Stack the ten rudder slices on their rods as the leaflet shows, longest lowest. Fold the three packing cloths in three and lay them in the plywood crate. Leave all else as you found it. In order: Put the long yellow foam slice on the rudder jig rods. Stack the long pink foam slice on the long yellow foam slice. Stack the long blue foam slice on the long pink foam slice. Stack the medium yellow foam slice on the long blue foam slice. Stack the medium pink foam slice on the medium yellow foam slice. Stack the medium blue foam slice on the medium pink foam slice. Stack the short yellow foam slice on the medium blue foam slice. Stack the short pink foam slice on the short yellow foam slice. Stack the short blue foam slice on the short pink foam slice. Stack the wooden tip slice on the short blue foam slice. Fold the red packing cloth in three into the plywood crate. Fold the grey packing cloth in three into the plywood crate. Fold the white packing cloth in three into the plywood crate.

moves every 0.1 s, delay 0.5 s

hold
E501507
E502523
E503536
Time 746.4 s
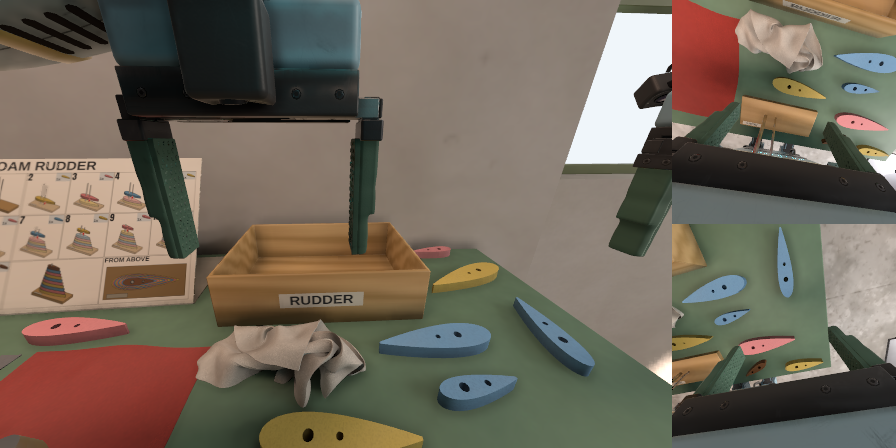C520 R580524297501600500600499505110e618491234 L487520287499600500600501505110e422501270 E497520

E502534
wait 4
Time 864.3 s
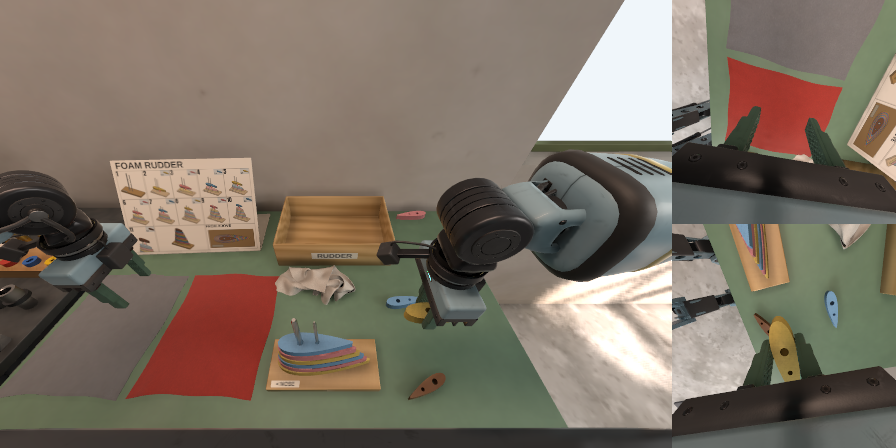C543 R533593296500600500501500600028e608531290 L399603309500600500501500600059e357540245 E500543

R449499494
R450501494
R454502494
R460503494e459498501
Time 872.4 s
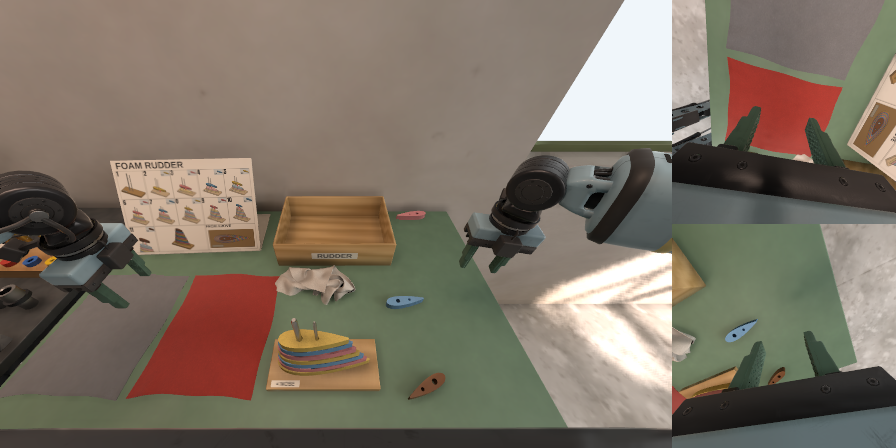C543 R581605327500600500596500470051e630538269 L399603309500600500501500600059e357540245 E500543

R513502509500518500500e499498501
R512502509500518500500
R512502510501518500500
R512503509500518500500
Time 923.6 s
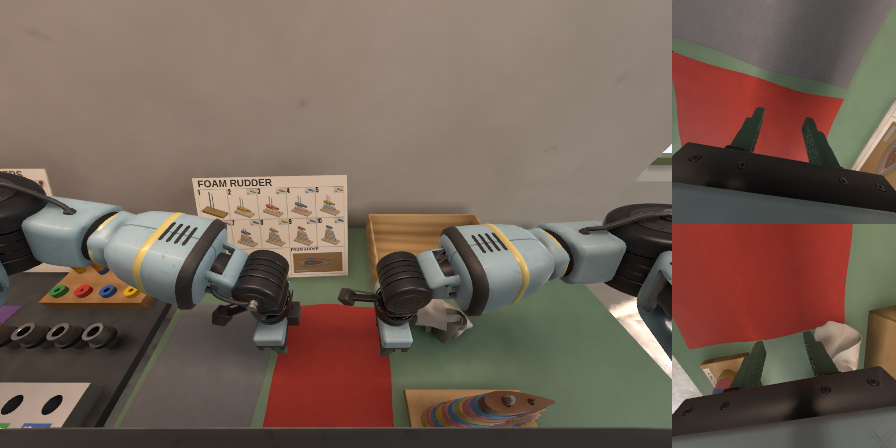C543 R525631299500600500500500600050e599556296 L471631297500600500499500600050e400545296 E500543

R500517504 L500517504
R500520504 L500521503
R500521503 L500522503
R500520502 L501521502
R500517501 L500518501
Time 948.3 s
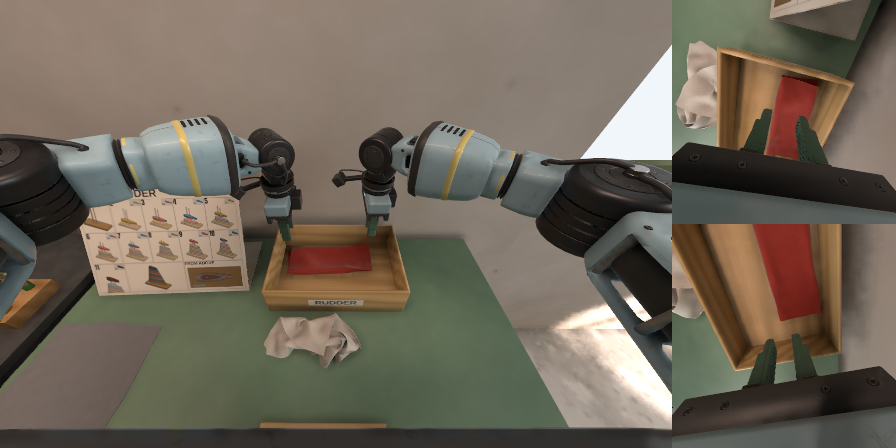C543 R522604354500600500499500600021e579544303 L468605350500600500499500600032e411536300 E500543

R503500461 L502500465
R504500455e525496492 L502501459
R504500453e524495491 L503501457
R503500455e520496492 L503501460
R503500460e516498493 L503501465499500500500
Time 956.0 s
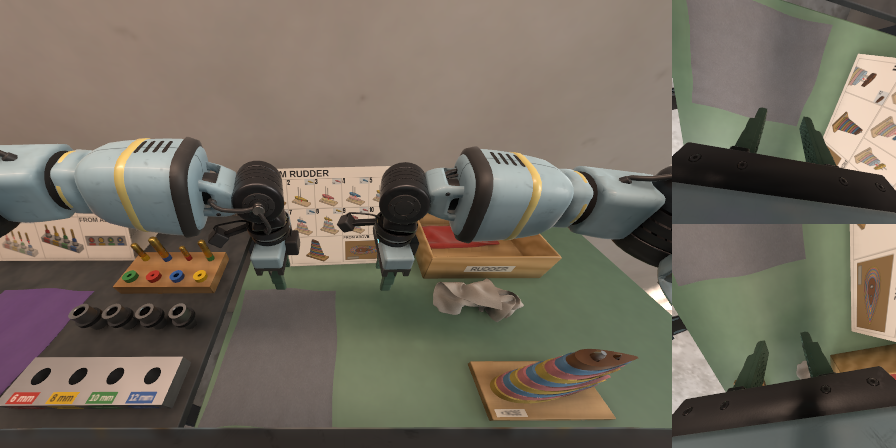C543 R525604320500600500499500600043e598543297 L471605318500600500499500600044e399533295 E500543

B499503500
B499502500
B500502500
hold
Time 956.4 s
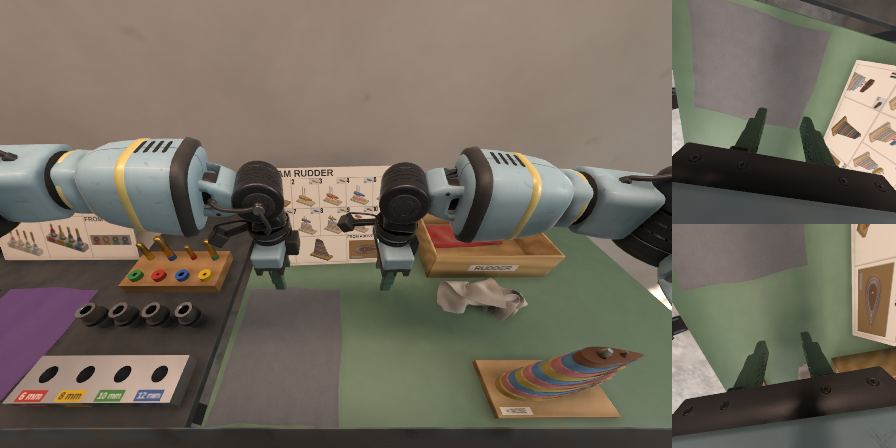C543 R525604320500600500499500600043e598543297 L471605318500600500499500600044e399533295 E500543

hold
hold
hold
hold
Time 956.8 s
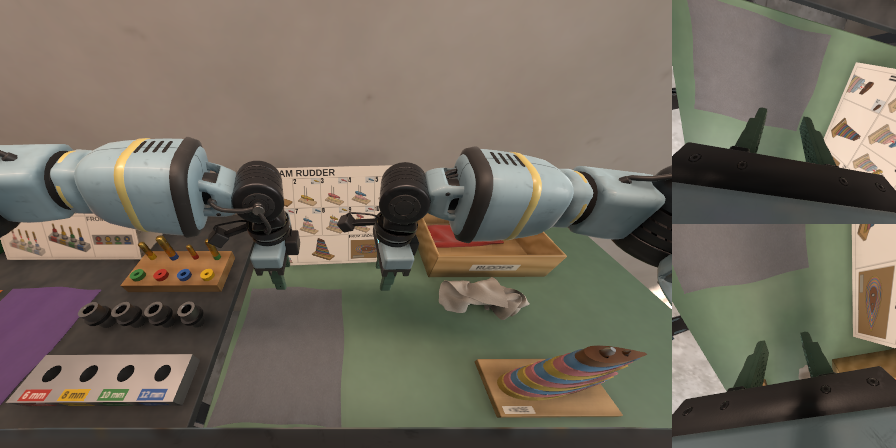C543 R525604320500600500499500600043e598543297 L471605318500600500499500600044e399533295 E500543

hold
hold
hold
hold
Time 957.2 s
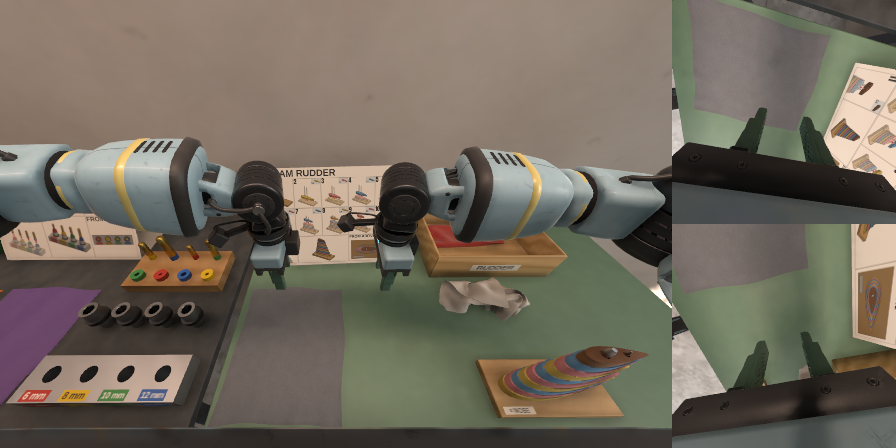C543 R525604320500600500499500600043e598543297 L471605318500600500499500600044e399533295 E500543

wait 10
R494506498 L494506499
R488513496 L487513497
R479523494 L478523495500499500500
R472529493 L471530493
R467535491500499500500 L466536492
R465536491 L465537492500499500500
R467535491e468519507 L466535492
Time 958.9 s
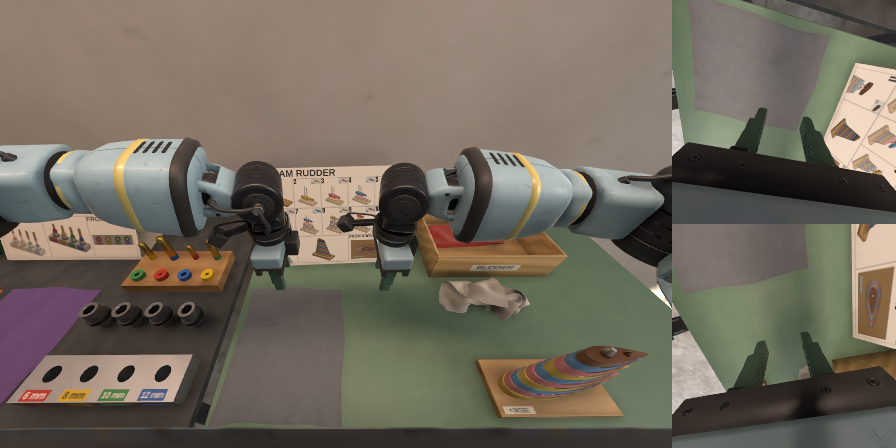C543 R523606319500600500499500600043e595544298 L469607318500600500499500600044e397534294 E500543

R472530492500499500500e471516505 L470531493
R479522494e479512502 L478523495
R487514496 L487514497
R494506499 L494506499
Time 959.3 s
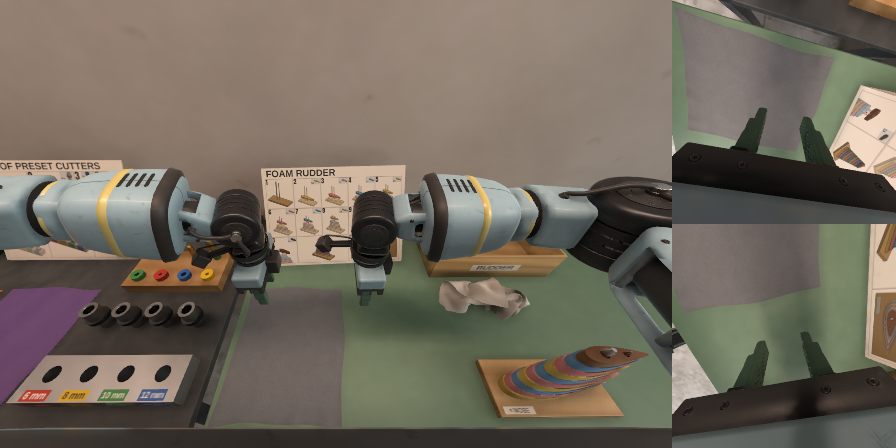C543 R511619316500600500498500600043e583553302 L457620315500600500498500600044e387542288 E500543

L498503499500499500500
R500500500
hold
R500501500
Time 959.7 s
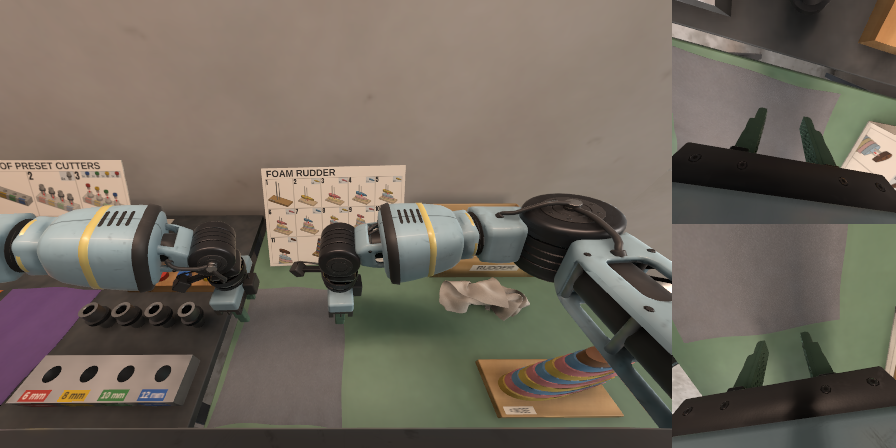C543 R500631313501600500497500600043e573558303 L446632312500600500498500600044e381547283 E500543

R500504500 L501504500
R500509500 L501510500
R500516500 L501517499
R501521501 L501521499e506508505
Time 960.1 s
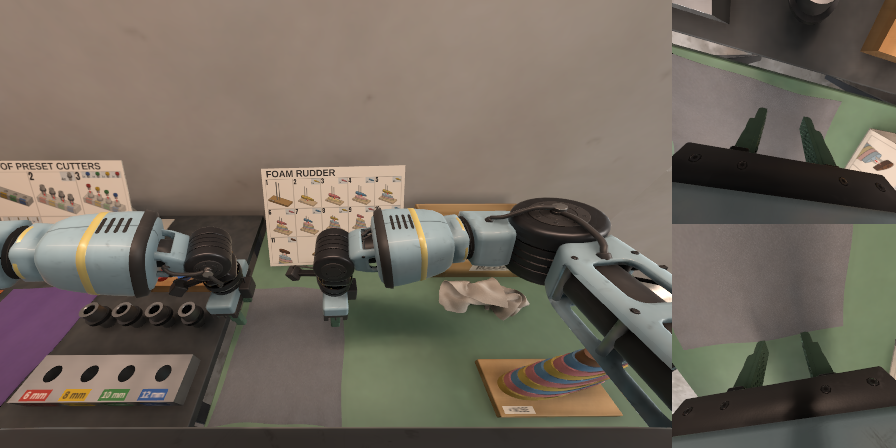C543 R499632313500600500497500600043e573559304 L444633312500600500497500600044e380547283 E500543

R501523501 L501523500
R500521501 L500522500
R500516500 L500517500
R500510500 L500511500
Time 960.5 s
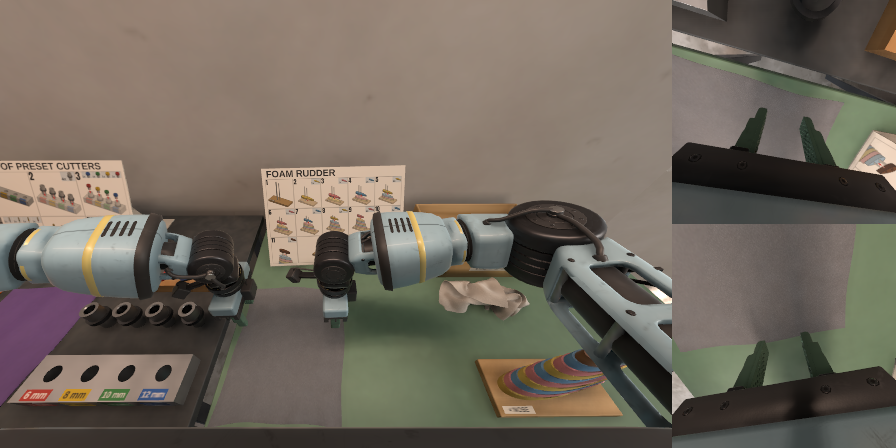C543 R499636313500600500497500600043e572561303 L445637312500600500497500600044e381549283 E500543

R500507500 L500507500
R500506500 L500506499
R500505500 L500505500
R500504500 L500504501
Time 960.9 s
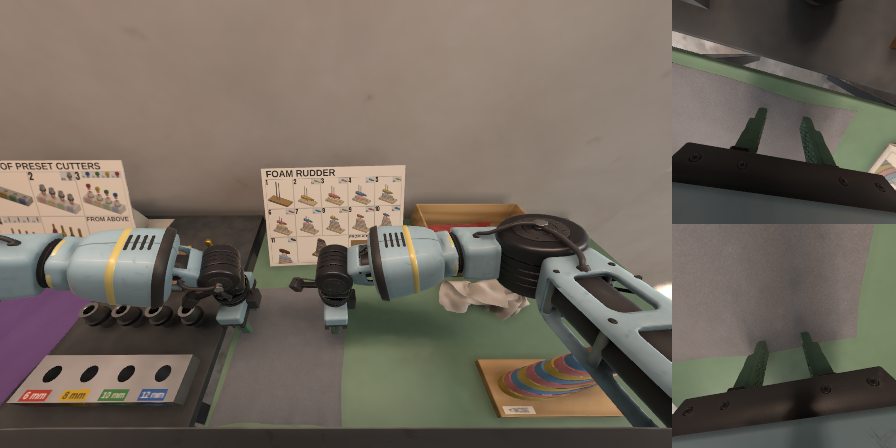C543 R499645313501600500497500600043e571566302 L445646311500600500497500600044e383553285 E500543

R500503500 L500503500
R500503500 L500503500500500500497
L500503500500500500496
L500503500500500500509
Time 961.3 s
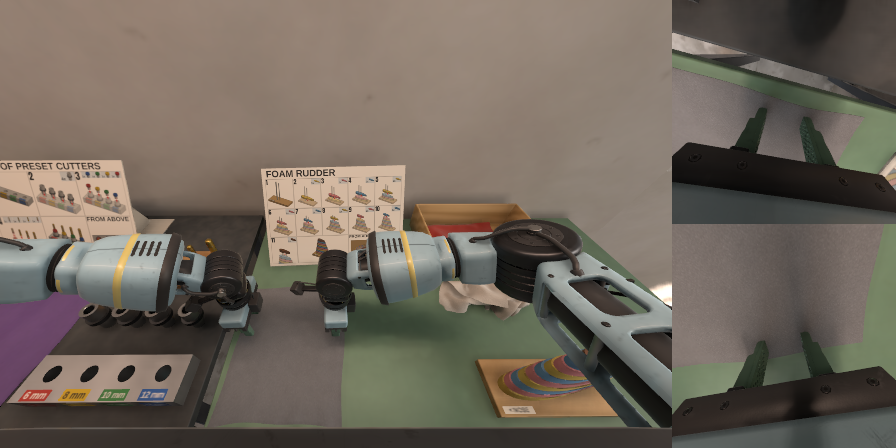C543 R499647313500600500497500600043e571568302 L445648311500600500497500600044e383555285 E500543

hold
hold
hold
hold
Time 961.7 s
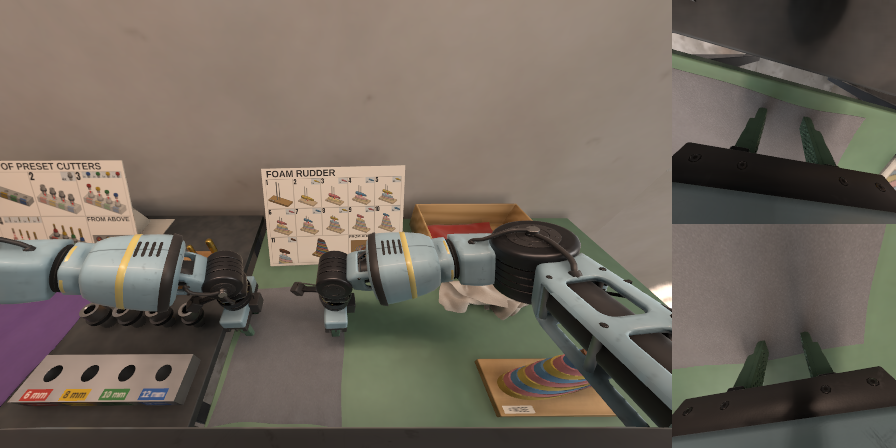C543 R499648314500600500497500600043e571568302 L445649312500600500497500600041e384555286 E500543

R500503500499500501497 L500503500500500500497
hold
R500503500500500500497
L499503500500500500497
R500503499499500500497
L499503501500500500497
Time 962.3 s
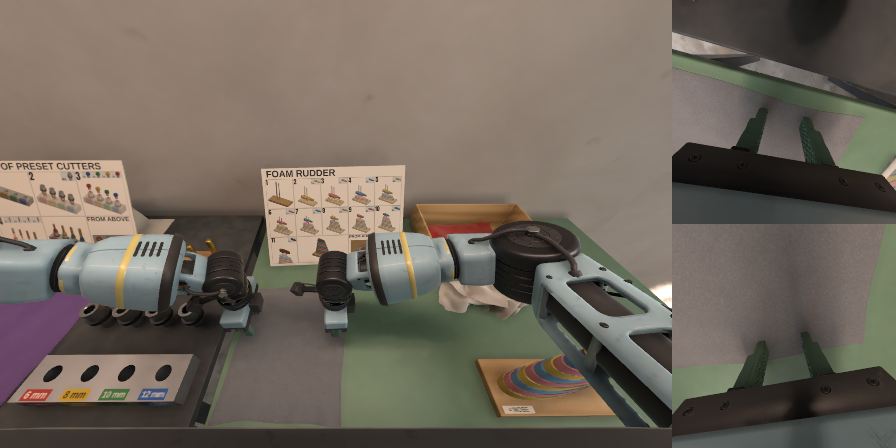C543 R499648314500600500497500600040e571568302 L445649312500600500497500600043e384555286 E500543

R500503499500500500497
L499503500500500500497
R500503499499500500497
L500503500500500500497
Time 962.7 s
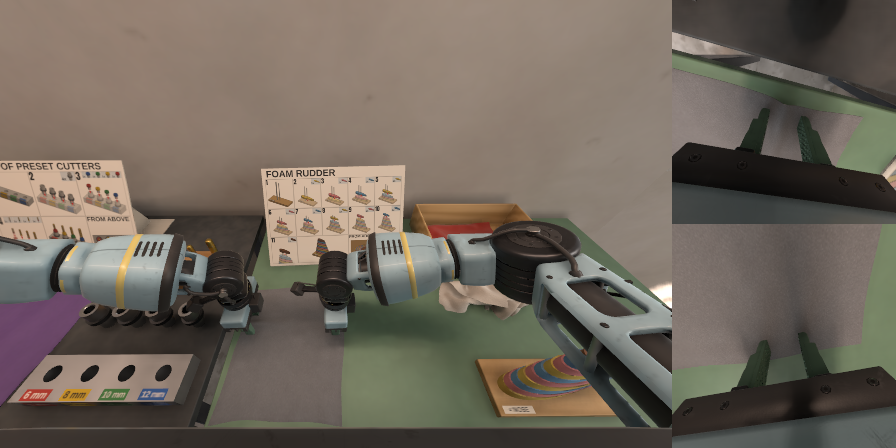C543 R499648314500600500497500600035e571568302 L445649311500600500497500600038e384555286 E500543

R500503500499500500497
L499503500500500500497
R500503500500500500497
L499503500500500500497
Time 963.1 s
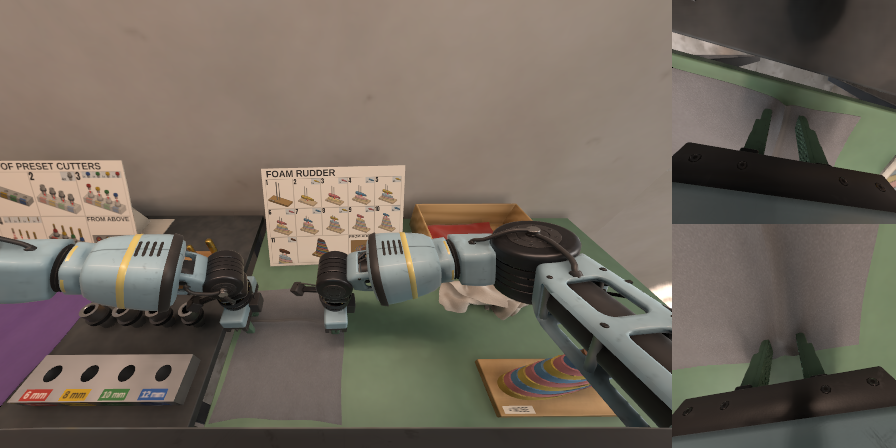C543 R499648313500600500497500600029e571568302 L445648312500600500497500600032e384555286 E500543

R500503499500500500497
L499503500500500500497
R501503499499500500497
L500503500500500500497
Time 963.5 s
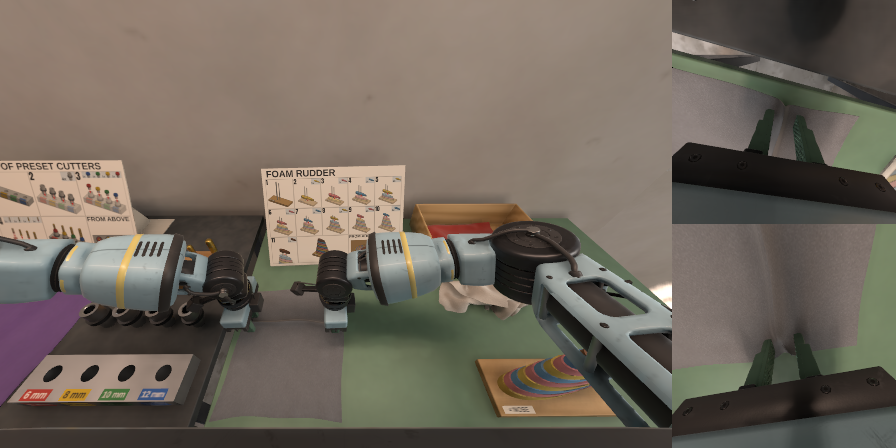C543 R499648314500600500497500600024e571568302 L445648312500600500497500600027e384555286 E500543

R500503500499500500497
L499503500500500500497
R501503499500500500497
L499503500500500500497
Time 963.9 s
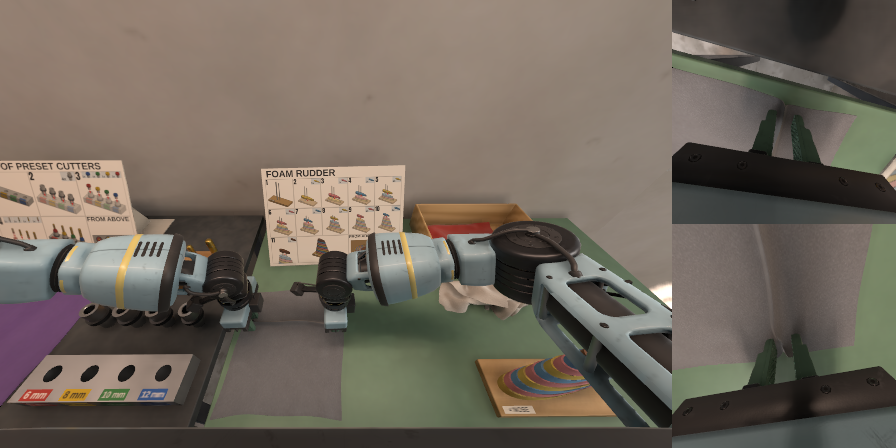C543 R499648313500600500497500600018e571568302 L445648311500600500497500600021e384555286 E500543

R500503500500500500497
L500503500500500500497
R501503500499500500497
L499503500500500500497
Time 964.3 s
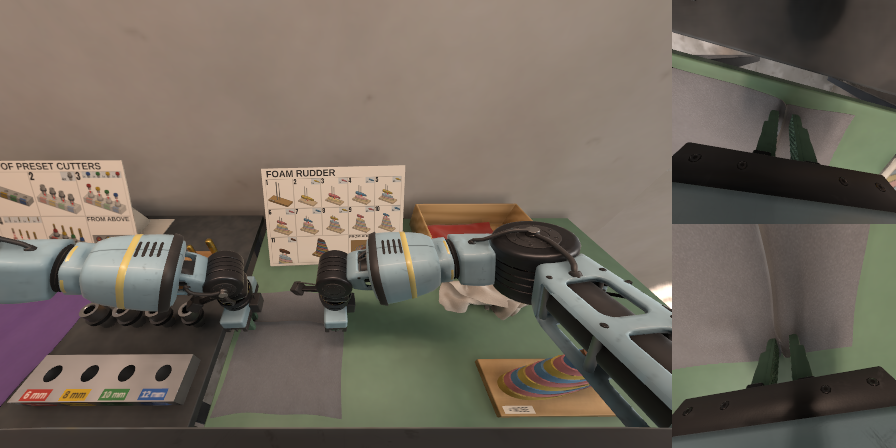C543 R499648314500600500497500600013e571568302 L445648312500600500497500600015e384555286 E500543

R500503500500500500497
L499503500500500500497
hold
R501503500
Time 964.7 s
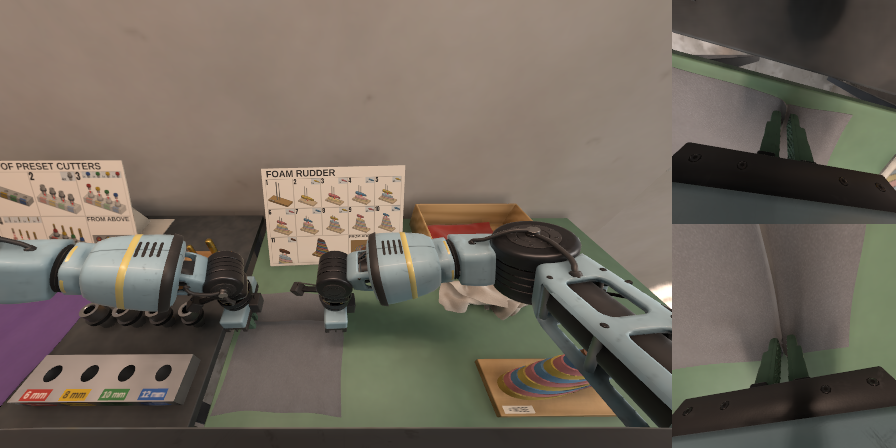C543 R499648313500600500497500600005e571568302 L445649312500600500497500600010e384555286 E500543

hold
R501503500500501500508
L499503501499500500508
hold
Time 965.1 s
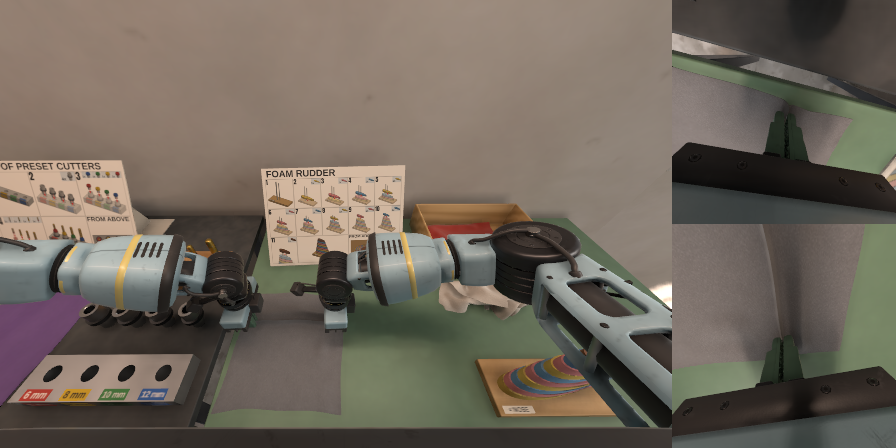C543 R499648313500600500496500600002e571568302 L445649311500600500497500600002e384555286 E500543

L500503500500500500500
hold
hold
hold
hold
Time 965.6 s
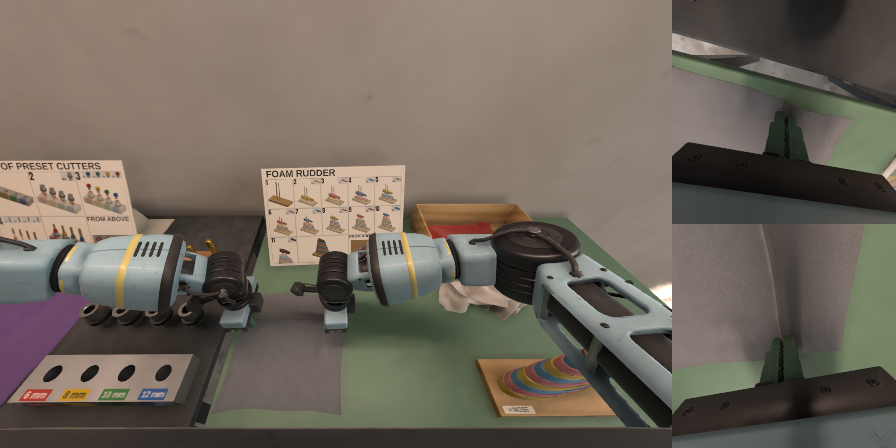C543 R499648313500600501497499600003e571568302 L445649312500600500497500600003e384555286 E500543

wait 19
R501497498e500495502 L500497498
R502489496 L501489496
R503477494 L502477494e494486497
R504468491 L503467491e494480496
R506463492 L505462491e495479496
R508461494499500499500 L507460493e497480497
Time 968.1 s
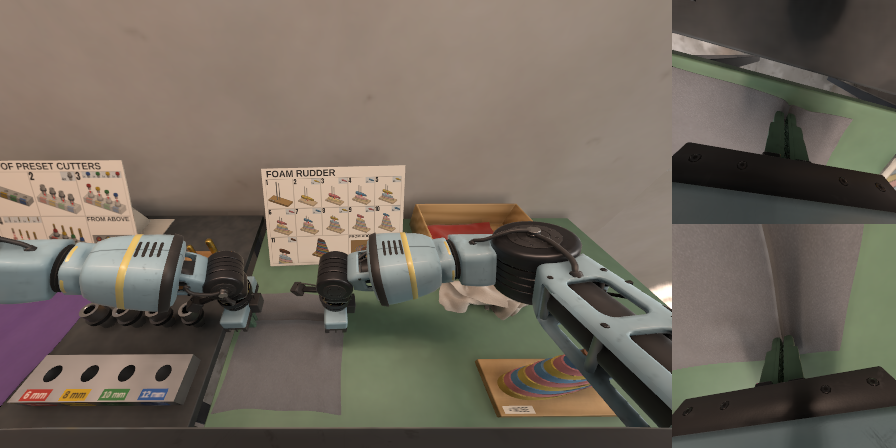C543 R499648313500600501497499600003e571568302 L445648311500600500497500600003e383555286 E500543

R510461495 L509461495e500481499
R511460497 L511460496e501480500
R512460498 L512459497e503480501
R513460498 L513460498e505480502
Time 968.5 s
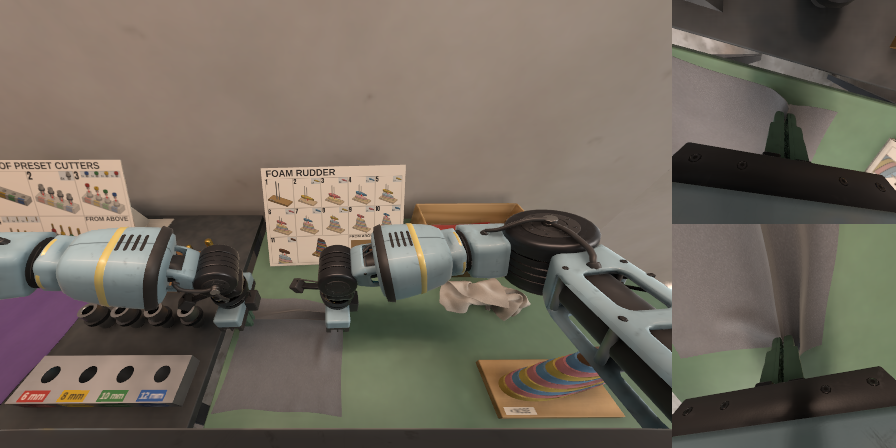C543 R500637310499600501497499600002e575560303 L446637308500600501497499600003e381547284 E500543

R513460500 L514461500e507479503
R514461502 L515461501499500500500e510479504
R515463502 L515461502e511480504
R516462503 L516461503e511481504
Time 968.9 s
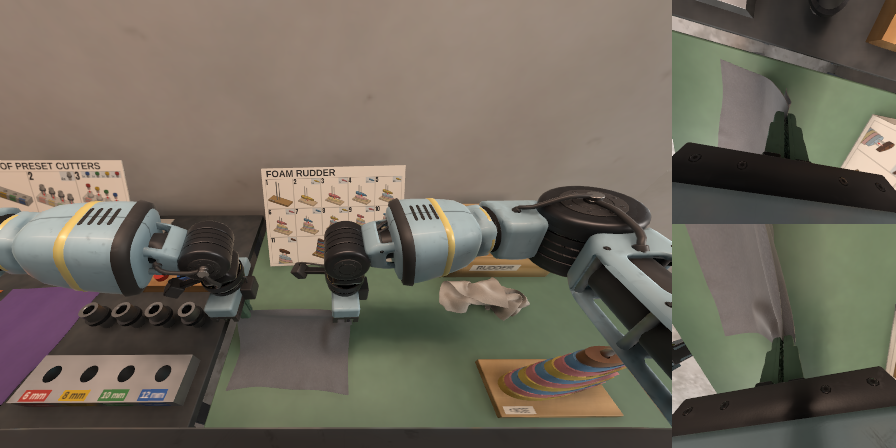C543 R504619308500600500497500600002e581550303 L450620306500600500497499600003e381539283 E500543

R517462504 L517462504e512480504
R518462505 L518462504
R518463506 L518462505
R517464506 L518463505500500499500
